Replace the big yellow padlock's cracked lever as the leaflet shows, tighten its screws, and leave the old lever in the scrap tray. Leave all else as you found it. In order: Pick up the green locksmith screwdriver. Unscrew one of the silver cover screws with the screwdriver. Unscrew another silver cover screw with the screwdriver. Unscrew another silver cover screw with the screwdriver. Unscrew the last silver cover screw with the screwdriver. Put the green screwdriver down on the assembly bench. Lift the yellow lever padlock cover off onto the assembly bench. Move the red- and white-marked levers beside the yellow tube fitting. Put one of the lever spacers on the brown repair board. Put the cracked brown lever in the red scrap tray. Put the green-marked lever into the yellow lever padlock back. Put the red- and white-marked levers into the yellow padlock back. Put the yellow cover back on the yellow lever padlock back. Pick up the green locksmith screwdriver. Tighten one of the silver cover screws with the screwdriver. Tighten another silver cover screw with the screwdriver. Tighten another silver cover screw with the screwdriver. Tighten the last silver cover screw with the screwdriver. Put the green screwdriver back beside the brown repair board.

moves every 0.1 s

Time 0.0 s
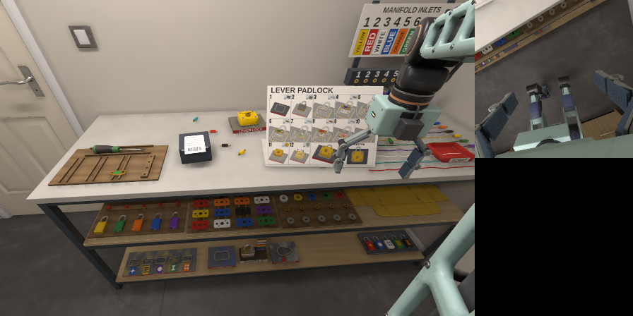C540 R580590343500600500599500487138e544505264

hold
R500498500
R500495500e500495500
R500490500e500489500
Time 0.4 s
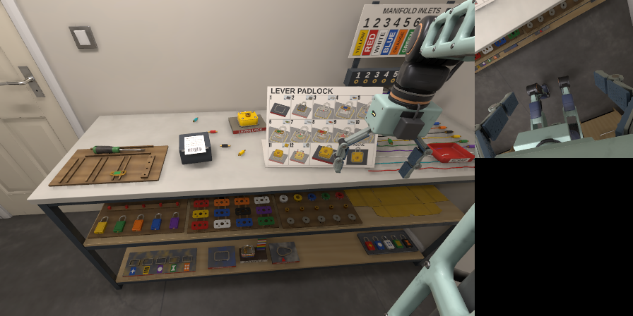C540 R580589343500600500599500487138e544505264

R500485500e500483500
R500480500e500480500
R500476500e500479500
R500474500e500479499
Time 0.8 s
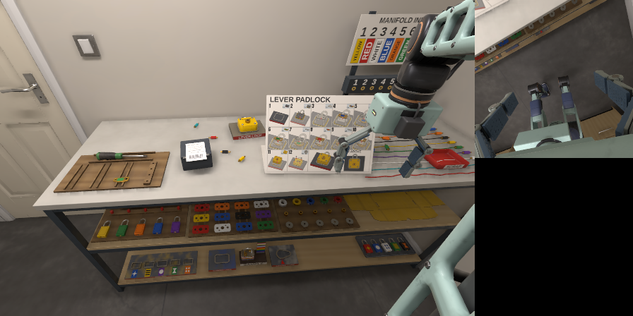C540 R580588343500600500599500487138e544506264

R500476500e500479499
R500479500e500479500
R500480500e500479500
R500479500e500479500
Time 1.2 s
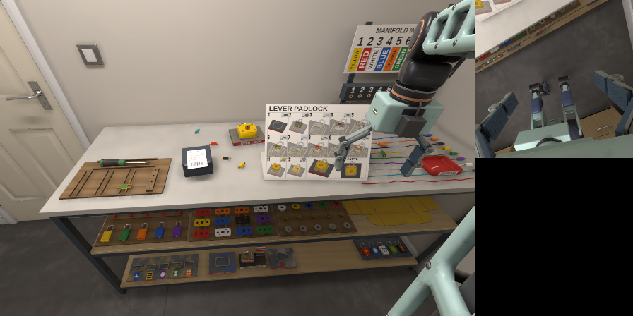C540 R581588343500600500599500487138e544506264

R500479500e500480500
R500480500e500480500
R500480500e500480500
R500481500e500480500
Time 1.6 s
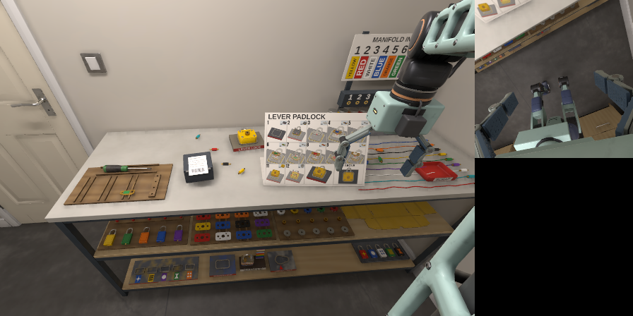C540 R581588343500600500599500487138e544506264

R500480500e500479500
R500480500e500479500
R500479500e500479500
R500480500e500479501
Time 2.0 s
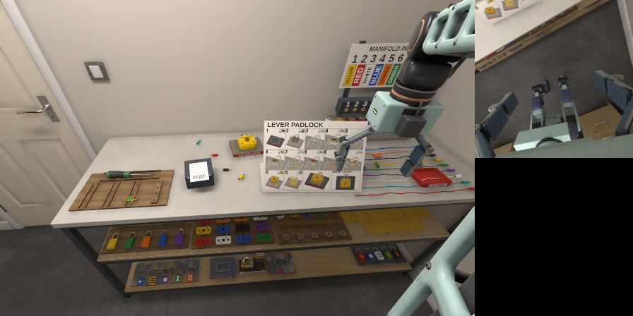C540 R581588343500600500599500487138e544506264

R500480500e500479501
R500479500e500479500
R500479500e500479500
R500479500e500479500
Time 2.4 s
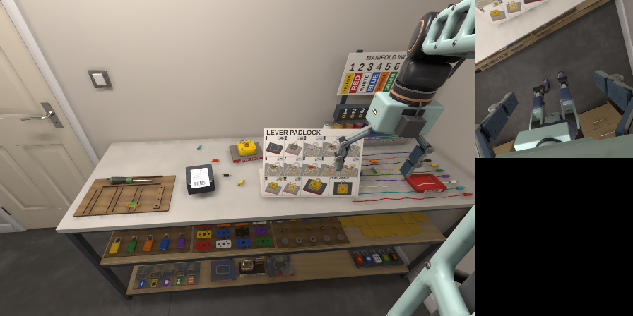C540 R580588343500600500599500487138e543506264

R500481500e500479500
R500486500e500480501
R500491500e500486501
Re500494500
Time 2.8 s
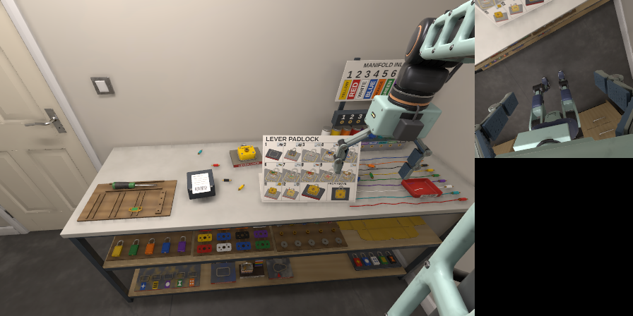C540 R581590343500600499599500487138e544505264

hold
hold
hold
hold
B501502501
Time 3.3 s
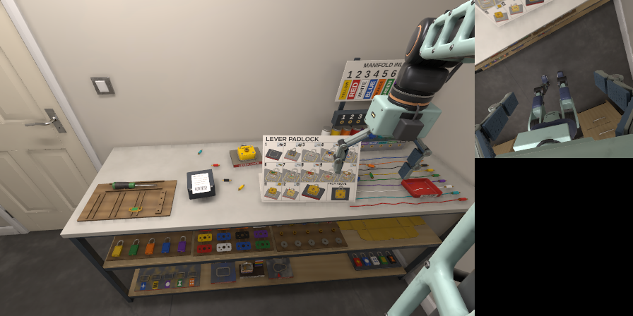C540 R580590343500600500599500487138e544505264

B503505502
B506509503
B509513505
B512517506
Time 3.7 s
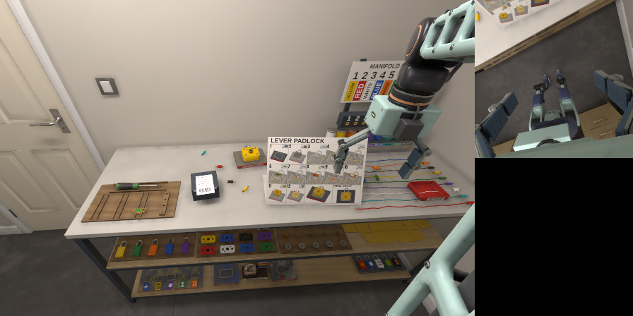C540 R580590343500600500599500487138e544505264

B514521507
B516524509
B517527510
B519530511
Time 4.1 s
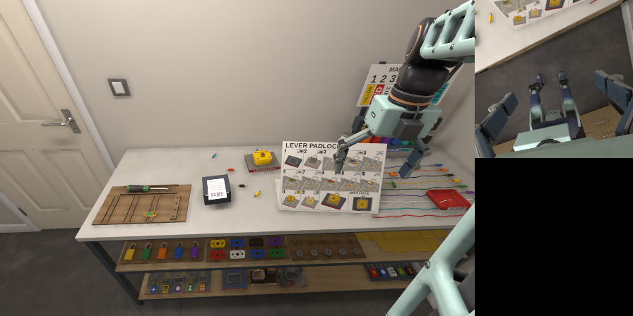C540 R580590343500600500599500487138e545505263

B521532511
B522534512
B523536513
B524538514
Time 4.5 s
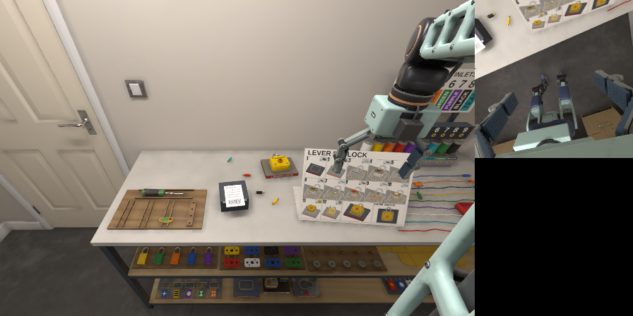C540 R580590343500600500599500487138e545505263

B525538514
B525538514
B525539514
B525538513
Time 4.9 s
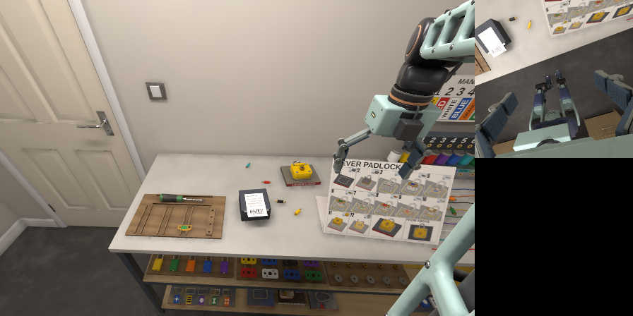C540 R580590343500600500599500487138e546505263

B524537513
B523535513
B522534513
B521532512
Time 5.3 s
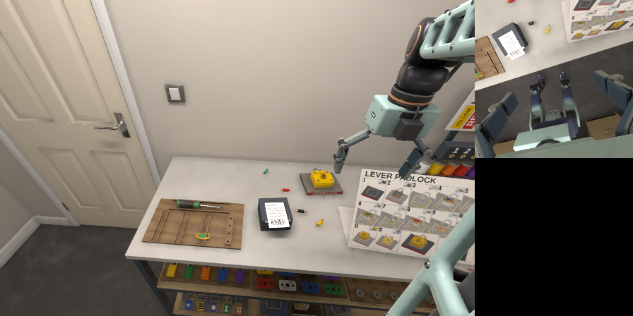C540 R581590343500600500599499487138e545505263

B520530511
B518527510
B515524508
B513520507
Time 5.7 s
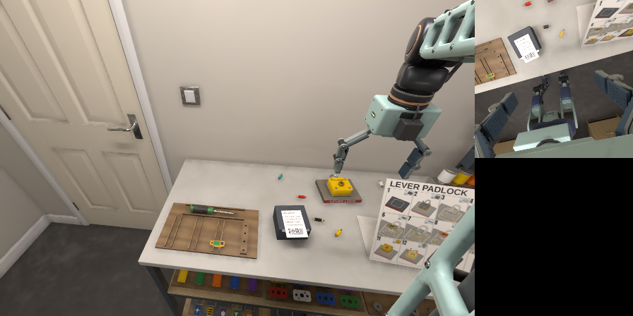C540 R581590343501600499599499487138e545505263

B511517506
B509513505
B506509503
B503505502
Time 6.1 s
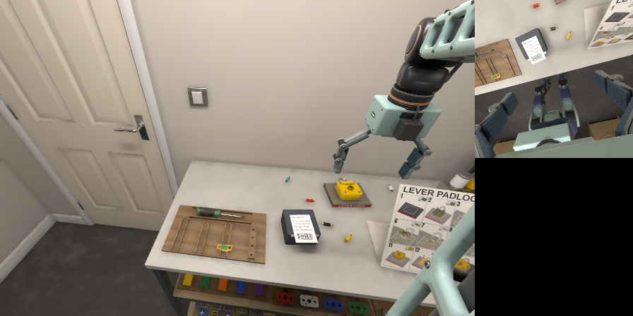C540 R581590343501600499599499487138e544505264

hold
hold
hold
hold
hold
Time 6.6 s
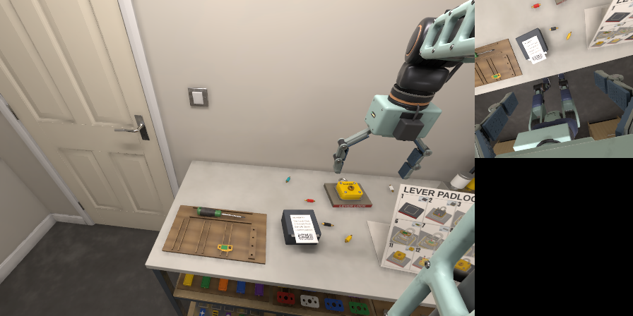C540 R580590343500600500599500487138e544505264

hold
R499501502500501500500
R496503506500503500500
R493505512499506500500
R490507517499508501500
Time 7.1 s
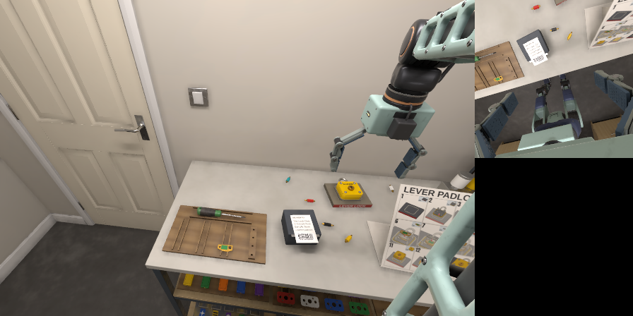C540 R579591346500600499598499482138e544505267

R486509521499510501500
R483512524499513500500
R478515528499515500500e497507526
R473517531499517500500e493508530
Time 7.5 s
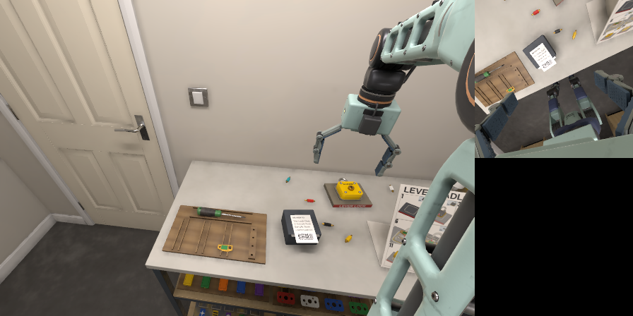C540 R572596356499600497593500464138e545507276

R467520534498519499500e491510532
R463523534498520498500e489513534
R458525534498521498500e484515534
R454527532499522497500e479516533
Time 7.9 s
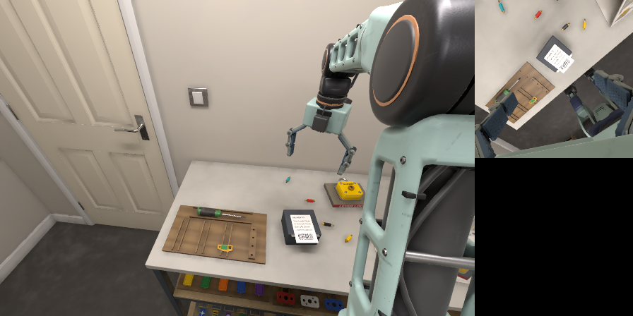C540 R556605371501600493578495437138e539513292

R449530531500523496500e475519532
R446532528500523495500e471521530
R442533525500523495500e466523527
R441534520501522494500e463524523
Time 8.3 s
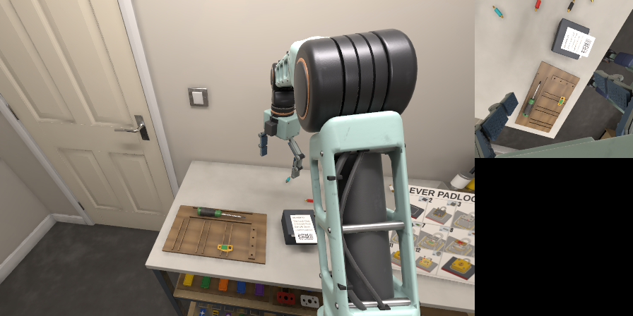C540 R532619384505599491551489415138e526523306

R441534515502521494500e462524517
R441533511503520494500
R443532507504518494500
R445531503505517494500
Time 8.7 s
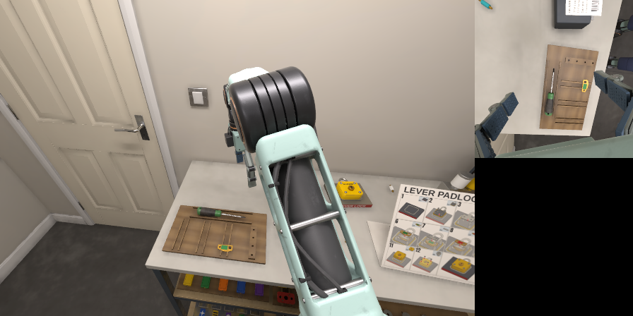C540 R510632389512599491525488404138e509535313

R448529500505516495500
R452527497505514495500
R459524496505512496500
R464521495505510497500
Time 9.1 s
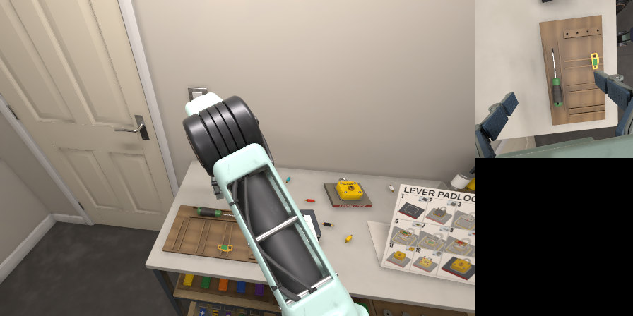C540 R486646388519598494499494400138e495544313

R471517495504508498500
R477513495503506498500
R485509496502504499500
R491506497501502500500
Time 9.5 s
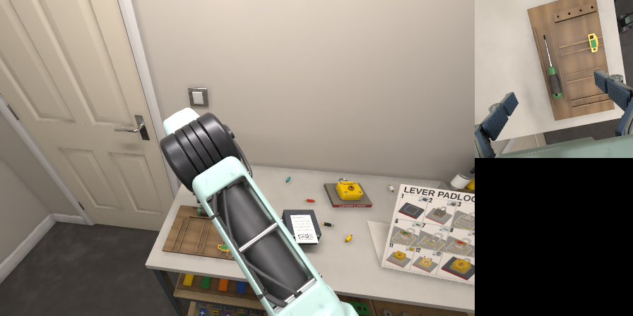C540 R475652386522597497489499401138e488550312

R497501500501501500500
hold
R500500500
hold
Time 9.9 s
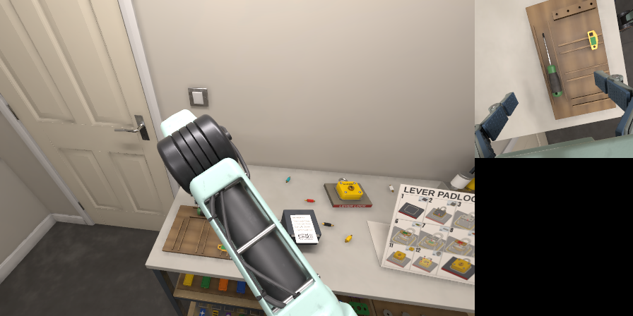C540 R474653386523597498488500401138e487550312

hold
R500500500500500500481
R498504501
R495509502500500500464
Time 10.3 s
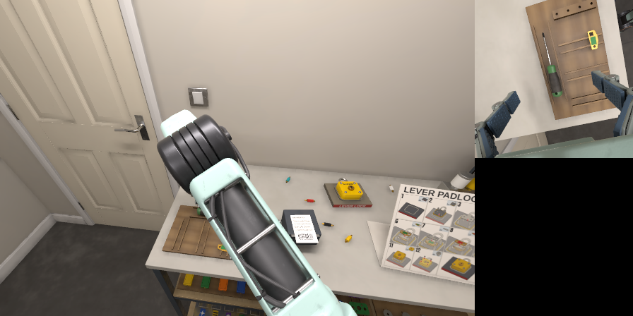C540 R474653386522597498488500401132e487551312

R494512503
R494513503500500500467
R494512503
R494512503500501500469
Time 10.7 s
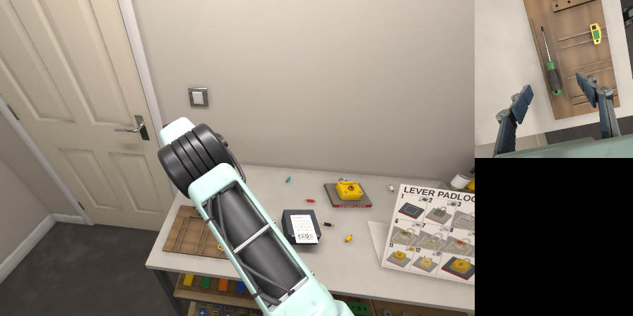C540 R471659387523597497488500401081e485556314

R494511504
R494512503500500500472
R494516503
R495520503
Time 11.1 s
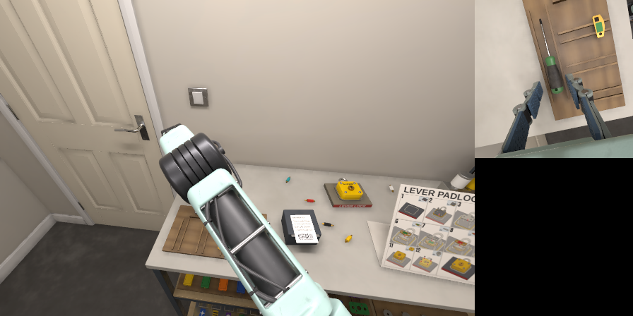C540 R469664389523597497487500401044e484561316

R497522502
R499521501
R500513500
hold
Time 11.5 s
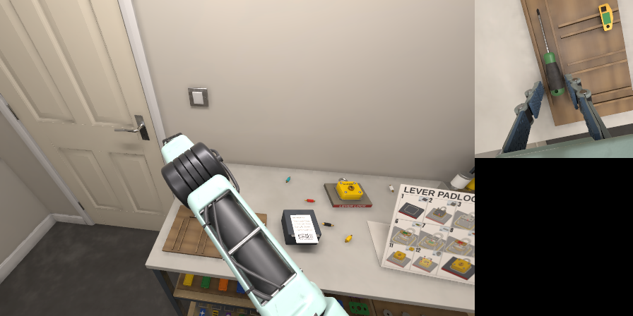C540 R468672389523597497487500401045e483567318

hold
hold
R501508499
R502515499500501500500
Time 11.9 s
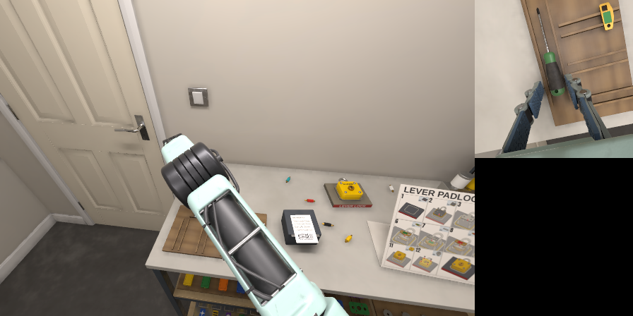C540 R468673389523597497487500401045e483567318

R502520499
R501520500
R501519499
R501515500
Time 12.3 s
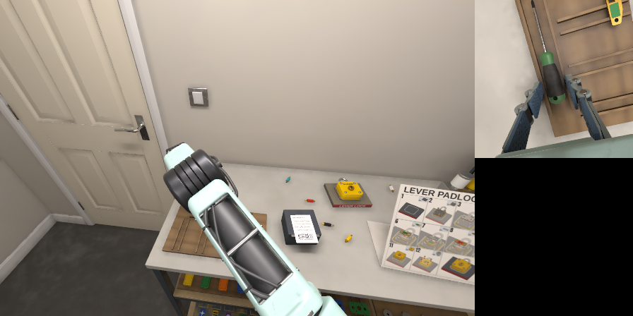C540 R469681389523597497486500401045e483572319

R500508500
hold
hold
R500500500500500500490
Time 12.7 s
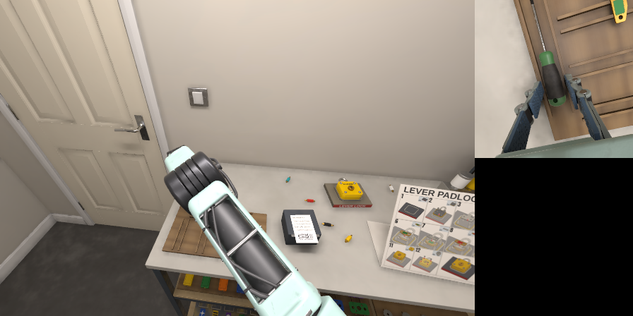C540 R469684389523597497486500401045e482573320

R500500500500500500460
R500500500500500500490
R500501500500500500464
hold
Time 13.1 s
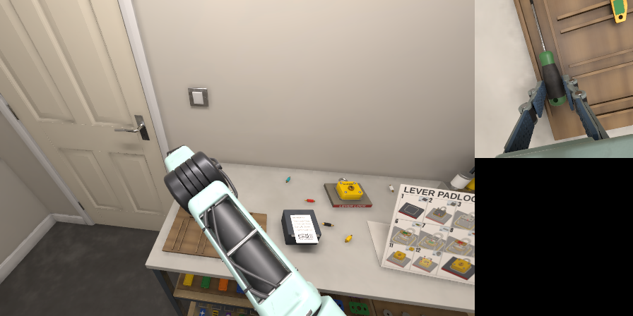C540 R469684389523597497486500401034e482573320

hold
hold
hold
hold
hold
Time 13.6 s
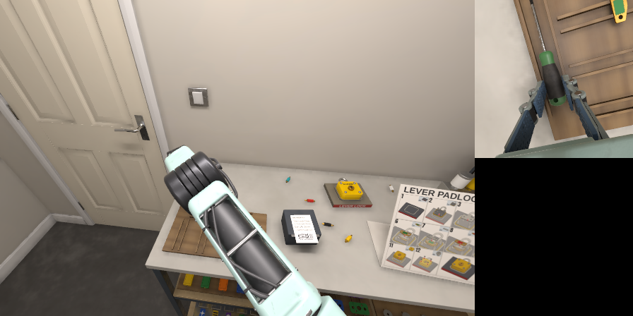C540 R469684389523597497486500401033e482573320

hold
hold
hold
hold
R500489500
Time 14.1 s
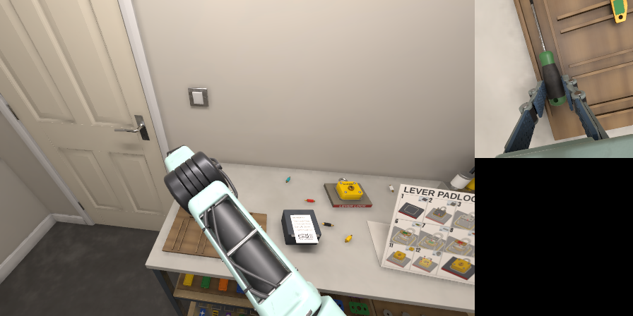C540 R469684389523597497486500401032e482573320

R500476500
R500462500
R500457500
R500461500
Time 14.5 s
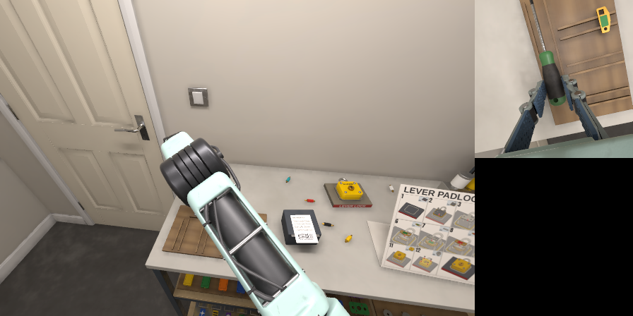C540 R469668389522597497486501401032e483564317

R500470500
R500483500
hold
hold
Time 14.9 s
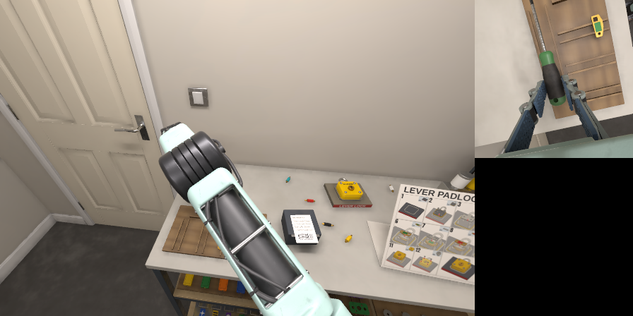C540 R469662389522597497486500401032e484560315

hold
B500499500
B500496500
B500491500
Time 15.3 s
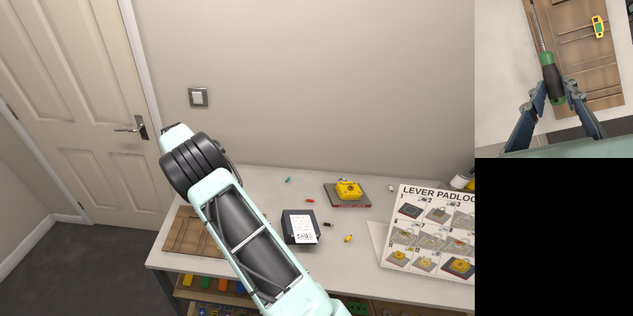C540 R469662389523597497486500401031e484560316

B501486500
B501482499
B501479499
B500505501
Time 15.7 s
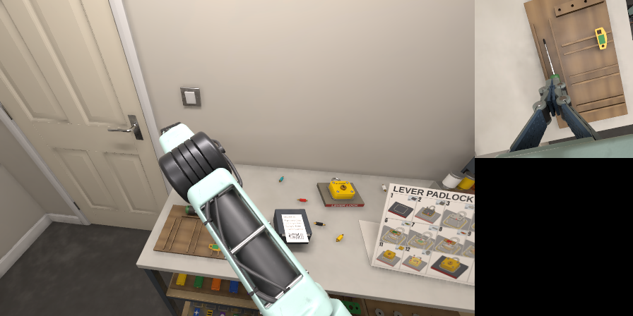C540 R469662389522597497486500401000e483560316

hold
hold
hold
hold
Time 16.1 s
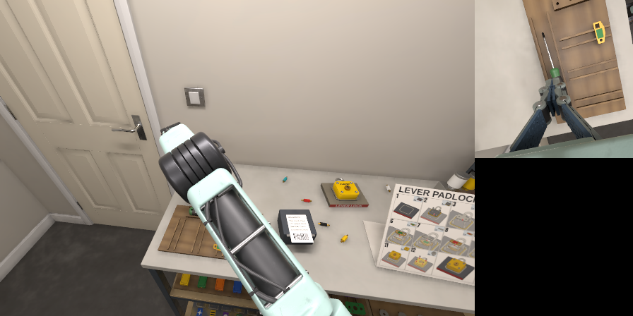C540 R468662389522597497486500401000e483560316

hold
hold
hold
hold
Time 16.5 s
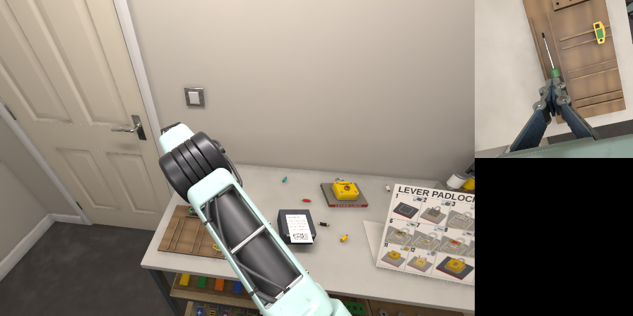C540 R469662389523597497486500401000e484560316

hold
hold
hold
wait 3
R497507500500500500514
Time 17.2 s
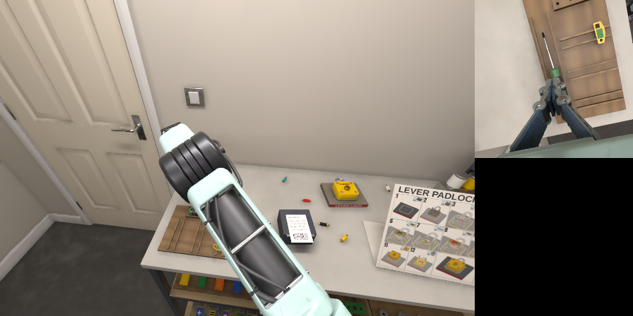C540 R469662389523597497486500401000e484560316

R495514501500500500530
R494518501
R494518500500500500538
R493517500
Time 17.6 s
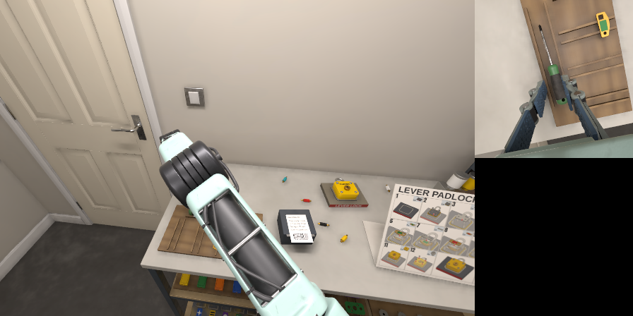C540 R466669389523597497486500401032e483565317

R494515501
R496509501
R499503500
hold
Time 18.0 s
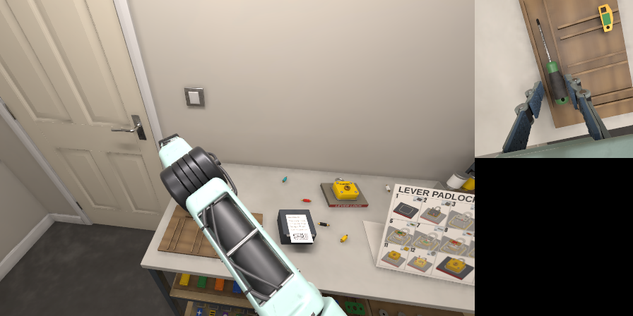C540 R465673389523597497486500401044e482569318

hold
R495507500500498500500
R490513499500497500500
R489518499500497500500
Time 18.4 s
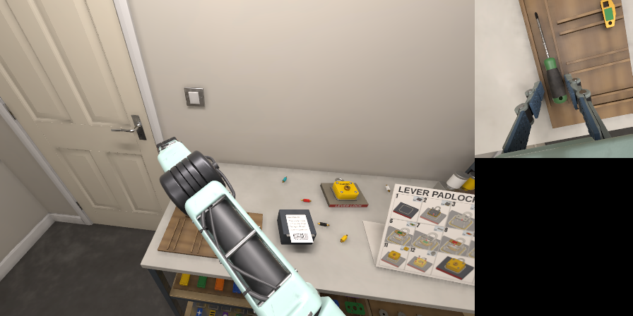C540 R462676389523597497489500401044e481572318

R491519500
R495519499500499500500
R498515500
R500508500
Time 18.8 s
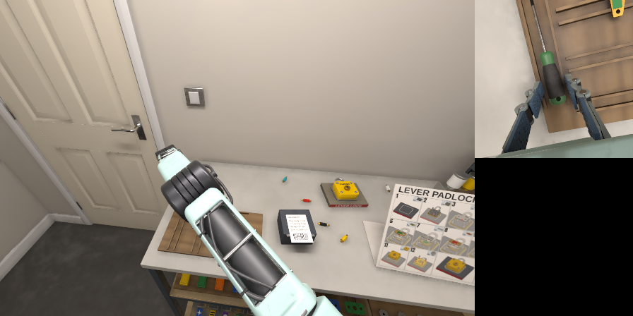C540 R460684389523597498490500400044e480578319

R500503500
hold
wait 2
R500500500500500501460
R500500500500500500460
